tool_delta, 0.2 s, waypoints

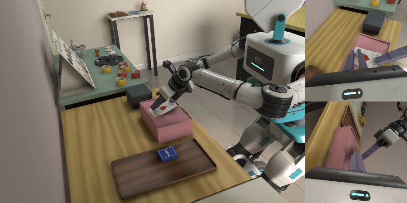R 45 564 994, -44 29 -85, -35 -93 -13, 0. L -35 561 956, -52 75 41, 61 0 79, 14. Base. Camera 673, -4 49 87, 100 8 0

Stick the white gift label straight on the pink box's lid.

R500499500500500500512 L492501511500501500500 B500500500
